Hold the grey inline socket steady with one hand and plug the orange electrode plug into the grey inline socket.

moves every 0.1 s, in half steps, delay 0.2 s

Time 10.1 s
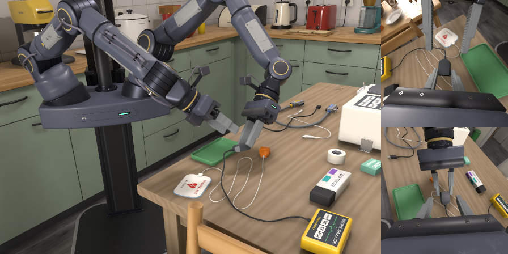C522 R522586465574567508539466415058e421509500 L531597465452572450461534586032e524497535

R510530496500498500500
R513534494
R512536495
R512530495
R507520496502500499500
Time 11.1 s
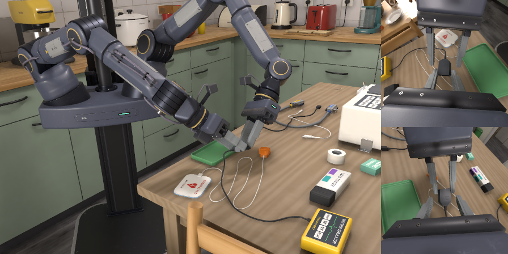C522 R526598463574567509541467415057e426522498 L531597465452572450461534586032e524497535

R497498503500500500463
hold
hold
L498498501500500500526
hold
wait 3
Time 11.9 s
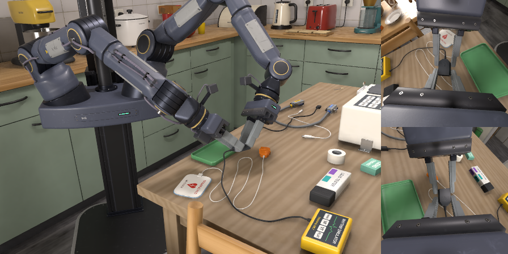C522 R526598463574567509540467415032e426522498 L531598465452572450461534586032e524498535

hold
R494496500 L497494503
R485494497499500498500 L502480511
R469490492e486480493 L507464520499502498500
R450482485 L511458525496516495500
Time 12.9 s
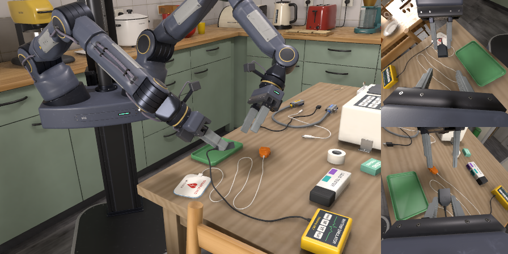C522 R513594458574567508539466415032e417512494 L534589470449573454479541589058e524494539

L509494508482538460500
L512496508487536461500
R498498501 L512498508494538460500
L514502507502540459500
L512506505511540461500
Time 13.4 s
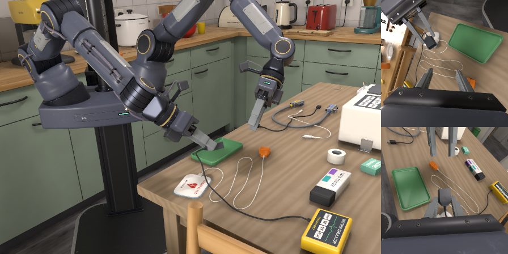C522 R508593457574567507539466414032e413509492 L537588472458580457525556579058e522490542

L512510505520538465500
L511510506524538466500
L512510505526538469500
L510512505529540472500
L508514503532540475500
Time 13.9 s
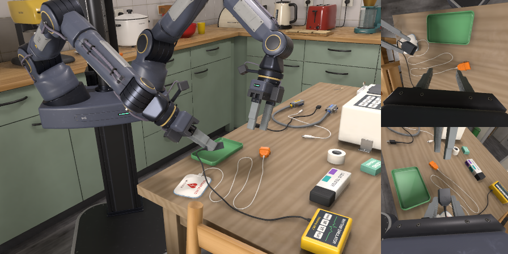C522 R508593456574567507539466414032e413509492 L541590473476595479568532566058e516488536

L508514503534540478500
L508514503535540480500
L507512505535542486500
L507512505533544490500
L507514505534544494500
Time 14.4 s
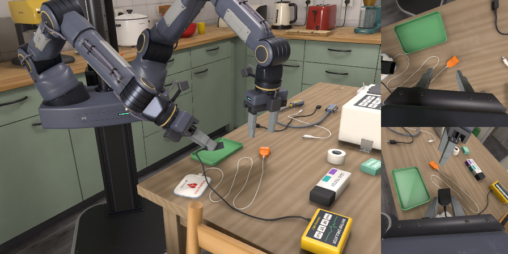C522 R508593456574567507539466414032e413509492 L544594474495599514591499540058e510494521

L505514506536544498500
L505512506535542504500
L505510506535540510500
L502510506530536514500
L502508506525534513500
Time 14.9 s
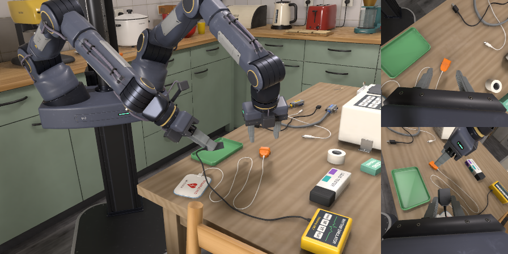C522 R508593456574567507539466414032e413509492 L546597475510590543599489499058e506506509

L502504506514526507500
L500502506507518502500
L498502504503510500500
L497500503500504500500
hold
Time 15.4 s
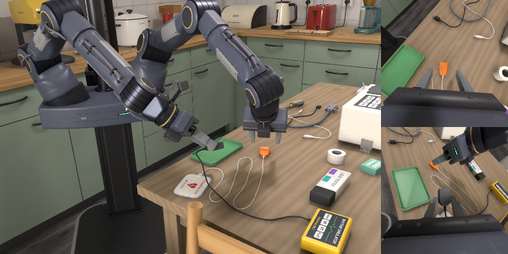C522 R508593457574567507539466415032e413509492 L547600476516582555596500471058e505514504

hold
L498498501
hold
L498500501
L498508504
L498516507
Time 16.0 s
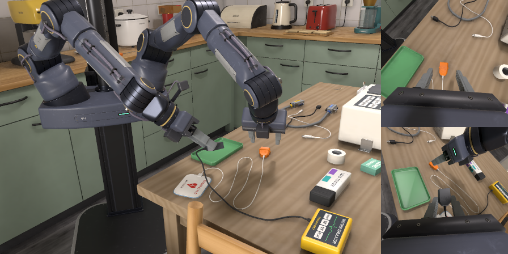C522 R508593457574567507539466415032e413509492 L547600476517582555595500470058e505514504

L498528510
L499534508499502498500
L499534508
L499530508
L499522508
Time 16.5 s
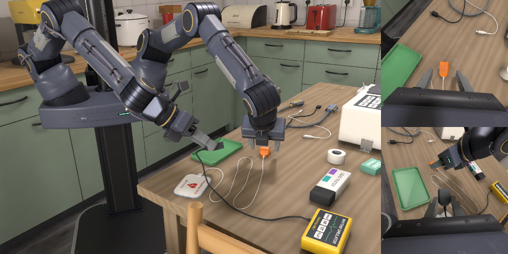C522 R508593457574567507539466415032e413509492 L548607477518582555595500469058e505517504

L498512507500500500460
L498504504500500500460
L498500501500500500460
L497498500500500500460
L496498501500500500461
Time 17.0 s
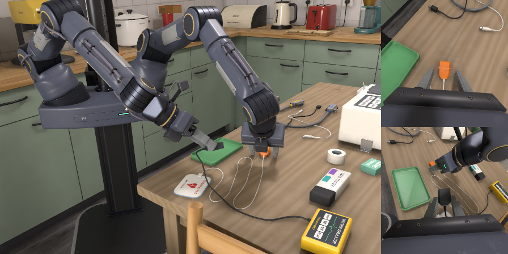C522 R508593457574567507539466415032e413509492 L548612478518582555595500469047e506519503

L497498503
R500500503 L498496501
R510502505 L498484501497494500500
R523504509499500498500 L497474500493488498500
R543510516 L497474500485474495500
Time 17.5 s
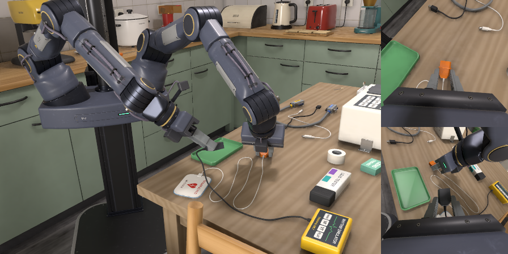C522 R508594457574567507539466414032e413509492 L548611478518582555595500469026e506519503

R555514521 L497482500477462491500
R555514521 L498486501470456489500
R547512518 L497486500467456489500
R534510515 L496486498465456493500
R523508512 L496486498465456499500
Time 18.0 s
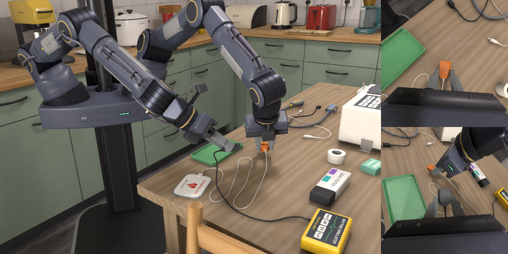C522 R521597461574566507539466415032e421516496 L548606478509590542600490500026e508511508

R514506507 L497486500464456505500
R508504506 L497484500465456509500
L496484498467456510500
R500498503 L496486498466456513500
R498498501 L497486497466456516500
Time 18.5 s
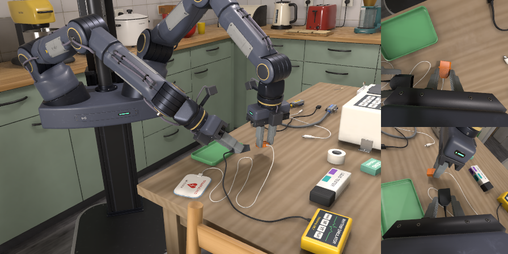C522 R526599463575566507539465415032e426522498 L547603477495599513591499541026e512499520

L497486497468456518500
L495486494470458521500
L495486494473458524500
L495488494477456528500
L493492492481456530500
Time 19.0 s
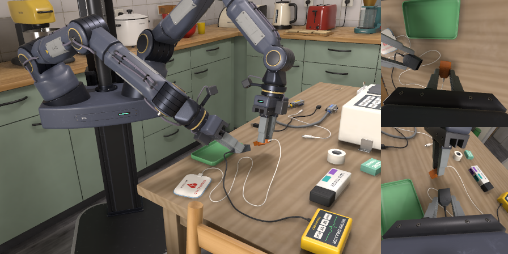C522 R526599463575566507539465415032e426522498 L547600476481596480566528570026e519493533

L492494491489456530500
L492494491496458532500
L492496491505456536500
L492498491510456533500
L491500492515456529500
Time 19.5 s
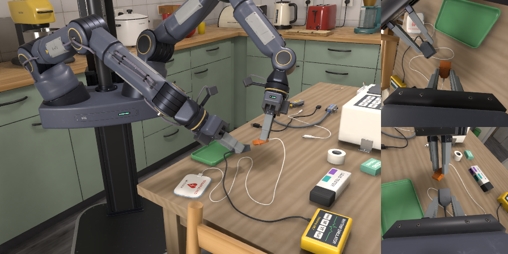C522 R526599463575566507539465415032e426522498 L545599473468586459522549585026e525495540

L491500492516458528500
L490500495517460522500
L492500497513466515500
L493498498507472508500
L494498500503478503500
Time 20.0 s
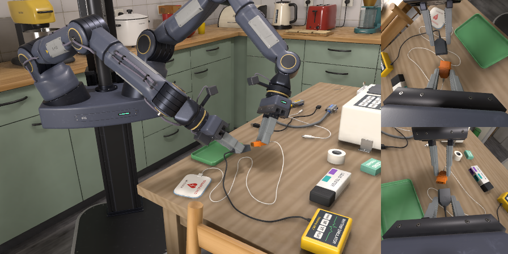C522 R527599463575566507539465415032e426522498 L544599471463583457476536590026e525497537

L494498500500486500500
L497498500499490498500
hold
hold
hold
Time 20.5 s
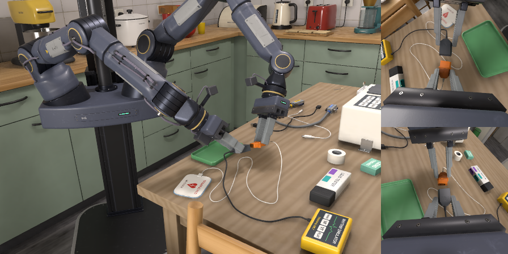C522 R526599463575566507539465415032e426522498 L543599470469583453461534586026e524495538

L493498501500498500500
L490498498500494500500
L486498496500492500500
L485498495499490498500
L485496495499490498500
L489496496500492500500
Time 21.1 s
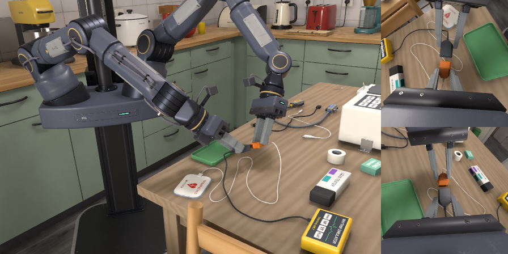C522 R526599463575566507539465415032e426522498 L542600469470583452458534584026e523494538

L490498498
L490498498
L489496496
L489496496
R501498504 L486498496
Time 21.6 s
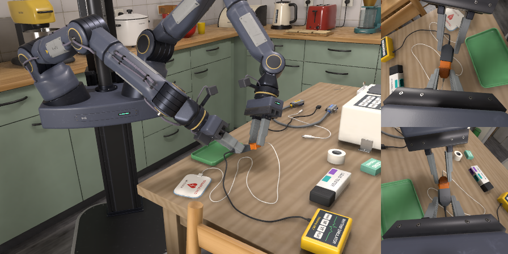C522 R526599463575566507539465415032e426522498 L539599468473583450454534582026e521492538

R504498507499498498500 L485498495498502501500
R506498510500498497500 L481498493
R509496513 L477498491498504504500
R512496516503496497500 L472498489497504505500
R516496518502496496500 L468498488
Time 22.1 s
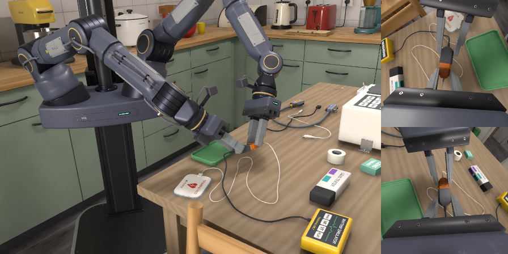C522 R526599462575566506539465415032e426522498 L538599467474583451454534582026e521492538

R518496521503496495500 L463500485497504508500
R520494523 L459498483
R520494523503496495500 L463498485
L467498486
R513496518502498496500 L475498490497504505500
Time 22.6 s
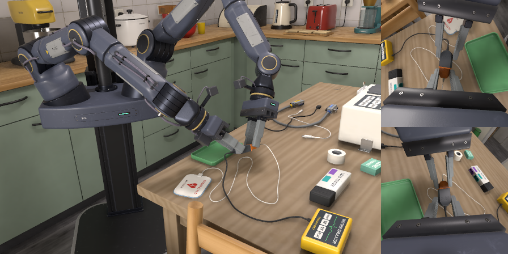C522 R527599462575566507539465415032e426523498 L536600466473583450454534582026e521492537

R506496513 L483496493498502504500
R501496507502498499500 L490496498498500501500
R498498504500500500500 L497496500500500500500
R497498503 L500498503500500500500
L501498502
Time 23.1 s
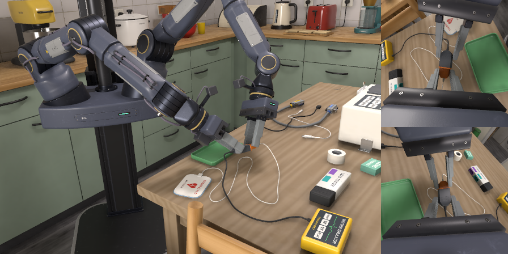C522 R526599462575566507539464415032e426522498 L535599466473583450454534582026e520491537

R496498501
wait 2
L498498501500498500532
R497500500 L497496503500500500500
R495504497505504503500 L494480511
R491514489512510505500 L488460523
R482528476523518512500 L474436541
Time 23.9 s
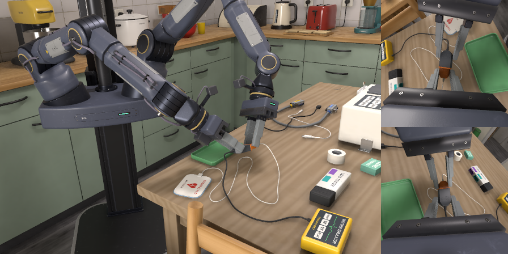C522 R527599463575566507539465415032e426522498 L536599467473583451454534582026e520492537

R481530474532520512500 L463424555
R482532479532520509500 L446430563
R488532486528518508500 L432444565
R492526494522514504500 L420458567
R494516500513508502500 L419470565
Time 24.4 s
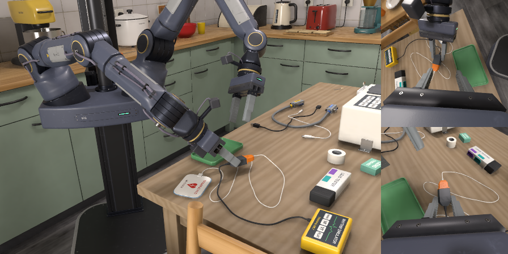C522 R523607457570570512527490404032e428531497 L526583479473583450454535582058e512478549

R496508501506504500500 L422474560
R498502501503502500500 L434476552
L453480538
L471484525
L485490513
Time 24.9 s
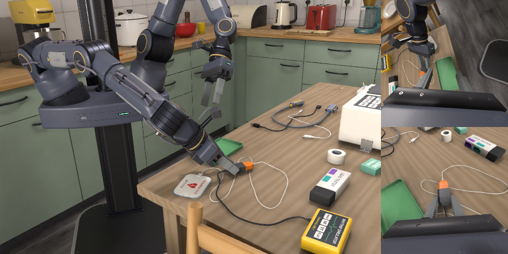C522 R523610456569571515522500402032e428538496 L508576494473583450454535582058e500468567

R498496501500500500526 L491494505
hold
hold
hold
hold
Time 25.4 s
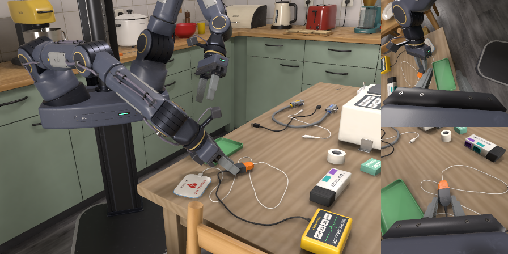C522 R523610456569571515522500402040e428539496 L505574496473583451454534582058e497466571

hold
R496496501
R489480502
R477460501
R459436501
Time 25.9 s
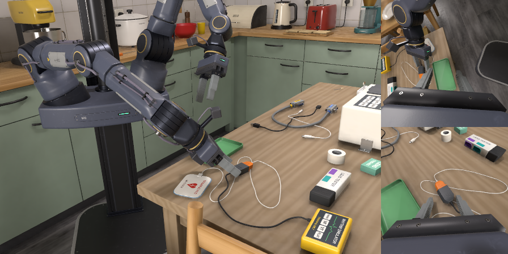C522 R522610456569571515522500402058e428538496 L505574496473583451454534582058e497466571

R437426504
R420428508
R405442513e441396499
R397458515e435410498
R395470517
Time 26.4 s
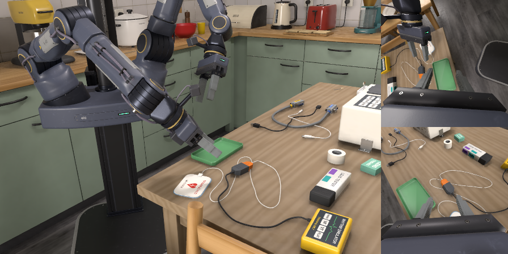C522 R508594457570570515521499402058e419515494 L505574496473583451454534582058e497466571

R401478517
R417478514
R440482510
R461484507
R479492503
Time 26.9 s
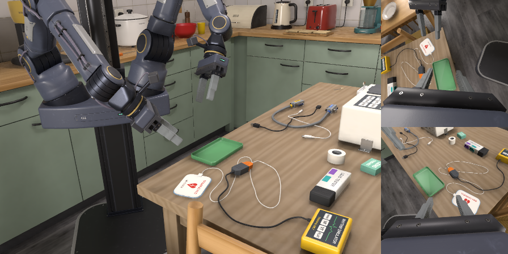C522 R484587461570570515521499402058e402495494 L505574496473583451454534582058e497466571

R489494502
hold
hold
hold
hold
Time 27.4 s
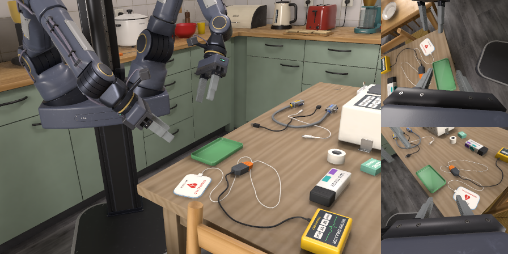C522 R480585461569571515522500402058e398492494 L505574496473583451454534582058e497466571

hold
hold
hold
hold
hold
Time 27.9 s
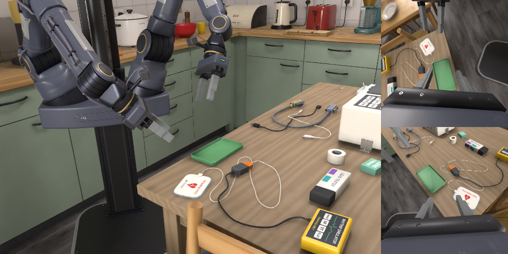C522 R480585461569571515522500402058e398492494 L505574496473583451454534582058e497466571

hold
hold
hold
hold
hold
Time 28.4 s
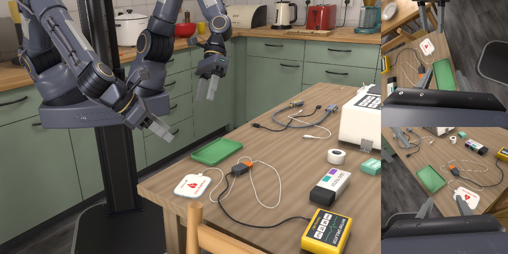C522 R480585461569571515522500402058e398492494 L505574496473583451454534582058e497466571

done
